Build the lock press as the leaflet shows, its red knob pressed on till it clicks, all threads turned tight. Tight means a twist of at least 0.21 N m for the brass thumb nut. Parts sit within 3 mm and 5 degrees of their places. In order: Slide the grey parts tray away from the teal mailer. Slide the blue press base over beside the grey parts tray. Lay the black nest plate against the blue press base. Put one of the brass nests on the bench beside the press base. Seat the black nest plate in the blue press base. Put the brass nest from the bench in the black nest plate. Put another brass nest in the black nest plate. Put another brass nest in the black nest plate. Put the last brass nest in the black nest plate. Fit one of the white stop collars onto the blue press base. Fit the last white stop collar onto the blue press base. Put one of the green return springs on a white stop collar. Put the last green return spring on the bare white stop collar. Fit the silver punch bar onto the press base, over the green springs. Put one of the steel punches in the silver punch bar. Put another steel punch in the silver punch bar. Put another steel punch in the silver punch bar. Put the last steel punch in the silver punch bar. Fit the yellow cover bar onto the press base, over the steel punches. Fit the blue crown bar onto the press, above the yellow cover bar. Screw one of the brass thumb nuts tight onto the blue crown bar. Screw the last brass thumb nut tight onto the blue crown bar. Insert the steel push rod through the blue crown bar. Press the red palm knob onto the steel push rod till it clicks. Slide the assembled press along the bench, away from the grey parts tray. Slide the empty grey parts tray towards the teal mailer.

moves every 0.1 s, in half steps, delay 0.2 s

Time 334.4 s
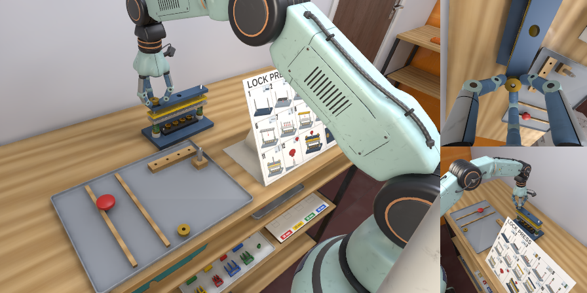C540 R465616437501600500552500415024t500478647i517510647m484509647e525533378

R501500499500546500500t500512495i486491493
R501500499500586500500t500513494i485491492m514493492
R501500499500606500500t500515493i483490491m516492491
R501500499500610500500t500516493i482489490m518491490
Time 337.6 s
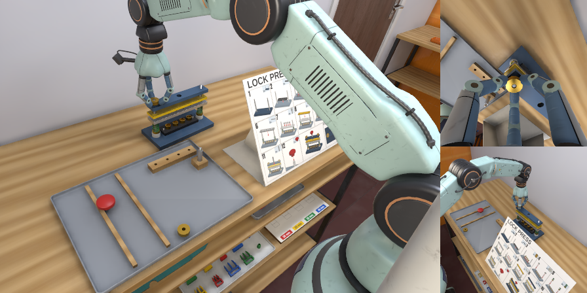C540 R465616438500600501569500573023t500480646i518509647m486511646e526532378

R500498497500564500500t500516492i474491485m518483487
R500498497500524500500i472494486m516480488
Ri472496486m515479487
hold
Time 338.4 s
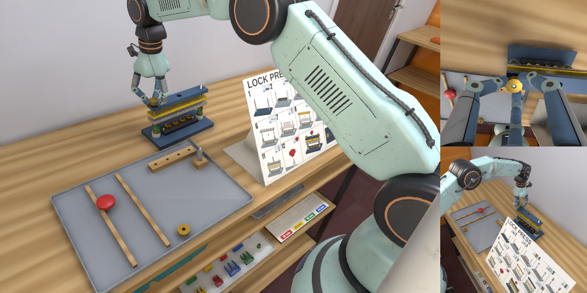C540 R465616438500600501598500518023t500481646i520505647m488513646e526532377

R500498497499602501500i470500485m513476487
R500498497500564500500t501516492i471496485m511475488
R499498499499524499500t501517492i474493486m509475489
Rt501518492m508474489
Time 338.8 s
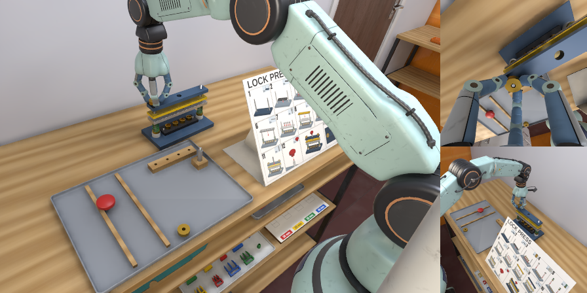C540 R465616437500600501589500454022t500479646i517510646m491514645e526532377

hold
Rt501514494i480495490m508481491
Rt500505498i493498497m503494498
Rt500499500i501501500m499501500
Rt500497500i502502500m497501500
Rt500495500i503503500m495501500
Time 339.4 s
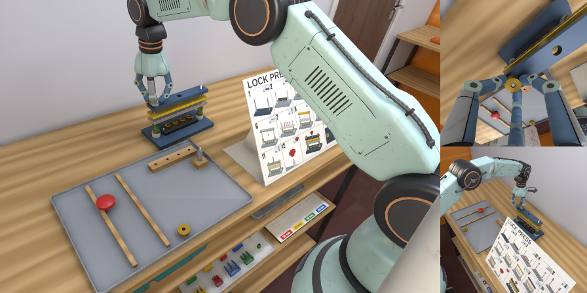C540 R465616437500600500588500453024t500478647i518510647m491515645e526533378

Rt500494499i504503499m489502500
Rt500498500m488499501
Ri502501500m492498501
R501496501
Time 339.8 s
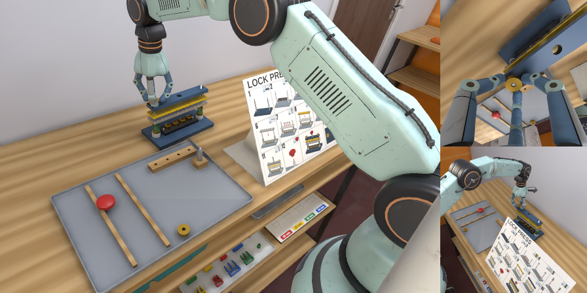C540 R465616437500600500588500452035t500473646i522513646m483516645e525533378

R501482499500496500500
R502466491501490501500m499499500
R507464477501474501500
R514472461500454500500t500499500i501500500m499500500
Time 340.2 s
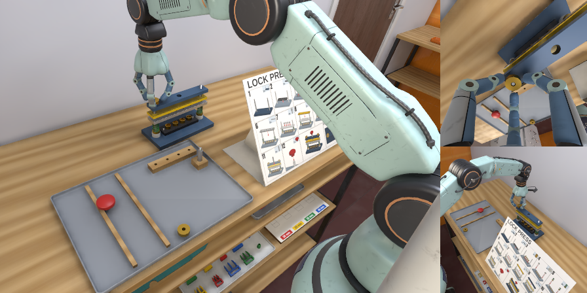C540 R465614437500600500589500453038t500473647i523514647m478514646e526532377

R520492448499434499500
R522508437500418500500
R523520432500412500500
R525524431500410500500
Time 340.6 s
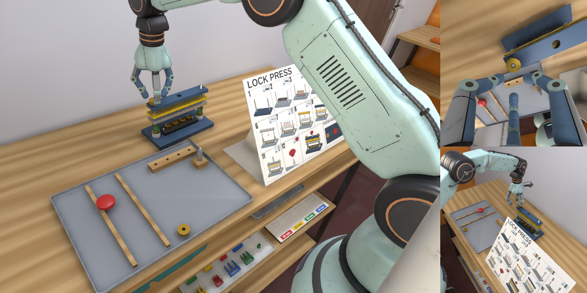C540 R468609428500600500600500492039t500473647i524514647m477514646e530519370

R525526431500410500500
R525526431500412500500
R523526429500412500500
R525526428500410500500
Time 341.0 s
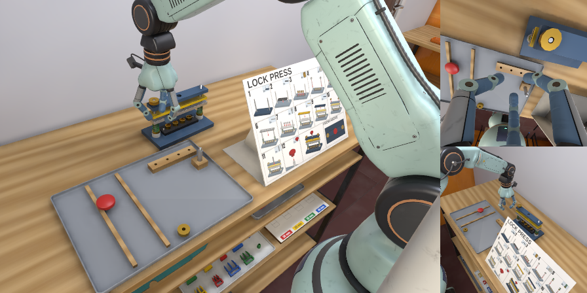C540 R473614415499600501587500550039t500473647i524514647m476514646e533512364

R525526431499412499500
R525526431500412497500
R523526429500410500500
R523524429500412500500
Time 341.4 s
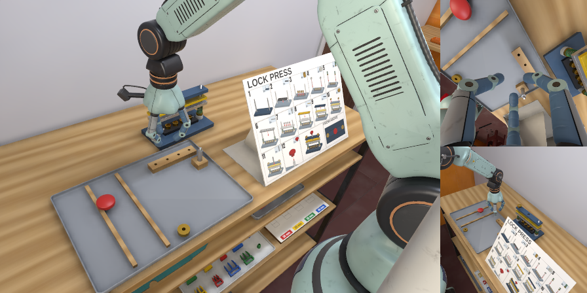C540 R479621397499600501528500596039t500473647i524514647m476514646e536504355

R525526428499410499500
R525526428499410499500
R523526429500412500500
R525526431500412500500
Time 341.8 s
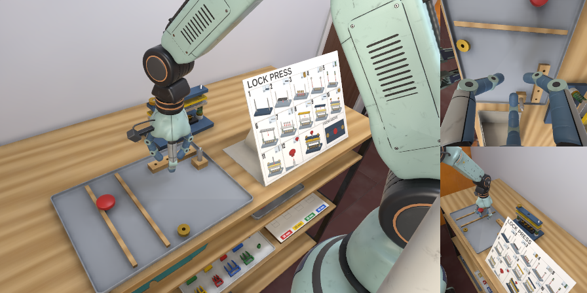C540 R484627381499600501461499592039t500473647i524514647m476514646e538501350

R525526431499410499500
R523526429499410499500
R523526432500414500500
R522524437500420500500
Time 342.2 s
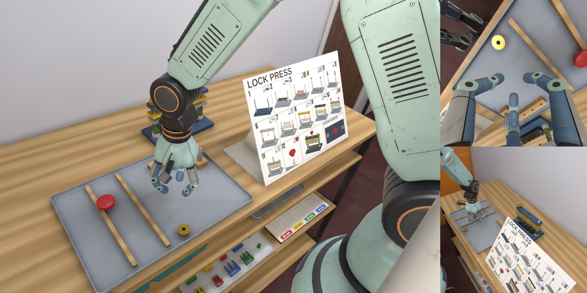C540 R489632366499600500412499548039t500473647i524514647m476514646e538499345

R517518448500436500500
R512512465499456499500
R505506483499478499500
hold
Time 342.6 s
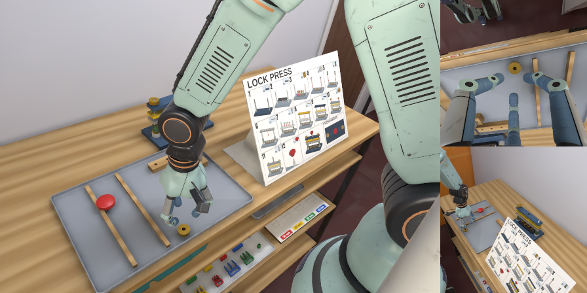C540 R493637353499600501400499496039t500473647i524514647m476514646e536499341

R500500500
hold
hold
R500514500
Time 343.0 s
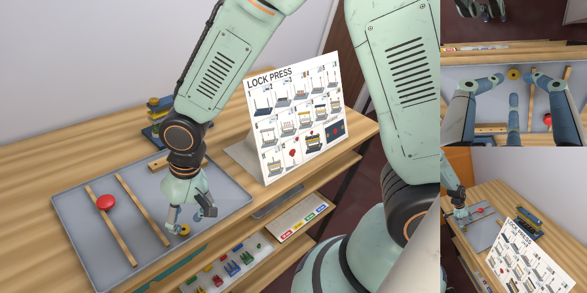C540 R494637352500600500401500490039t500473647i524514647m476514646e536499340

R499530501500498500500
R499540501
R499544501
R499536501
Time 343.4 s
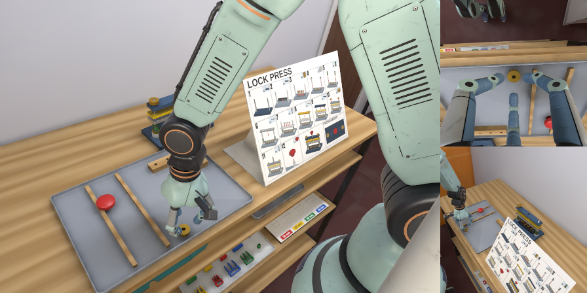C540 R494642352500600500401500489039t500473647i524514647m476514646e532502342

R500524500
R501512499
hold
R500500500
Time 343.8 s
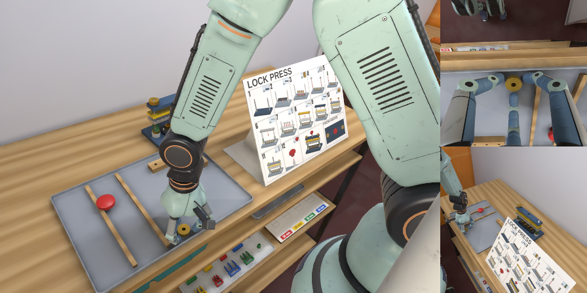C540 R494649352500600500401500489039t500473647i524514647m476514646e528506344

Rt500505500i495498500m504498500
hold
Rt500505500i495498500m504498500
Rt500505500i495497500m504497500
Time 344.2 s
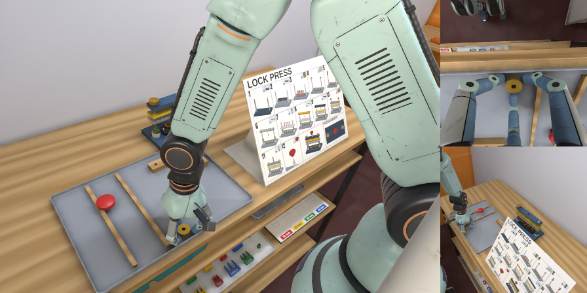C540 R494649352500600500401500489033t500476647i521512647m479513646e528506344

Rt500505500i495497500m504497500
Rt500501500i500499500m504497500
Rt500502499i497498498m501499499
Rt500506497i493496496m505497497
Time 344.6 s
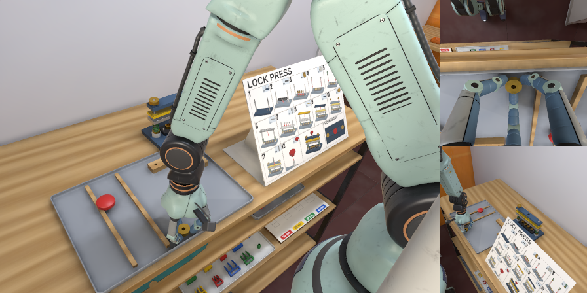C540 R494649352500600500401500489026t500479647i518511648m482511647e528506344

Rt500505498i494497498m503498498
Rm504498498
hold
hold
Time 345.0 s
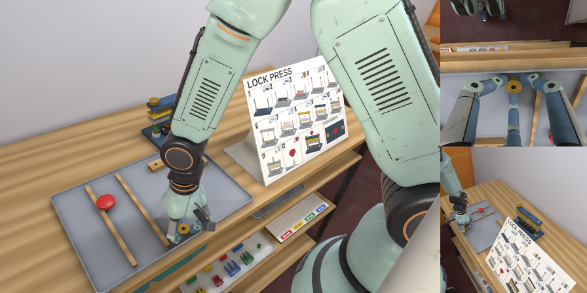C540 R494649352500600500401500489025t500480647i518511647m482511646e528506344

R500482500
R499462504
R498444517500494500500
R493436537500486500500
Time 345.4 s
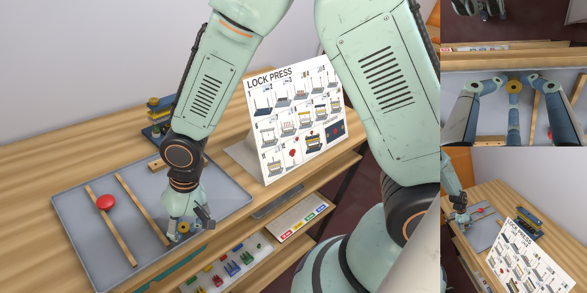C540 R493645353500600500401500489025t500480647i518511647m482511646e530503343

R489444563500476500500
R486456581500468500500
R485466591500464500500i495495497m505497498
R485470597500462500500t500505498i494495497
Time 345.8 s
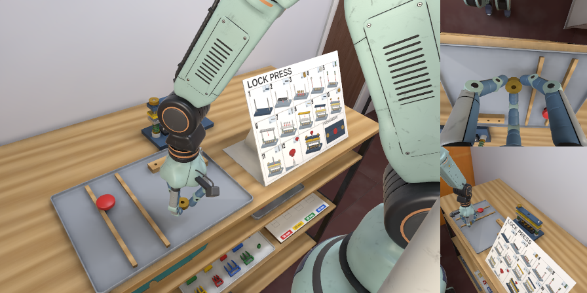C540 R492633365499600500404499472025t500480647i518511647m482511646e539499345

R487474598503462500500
R490474601503462500500
R492474598503462500500
R494474599501462501500
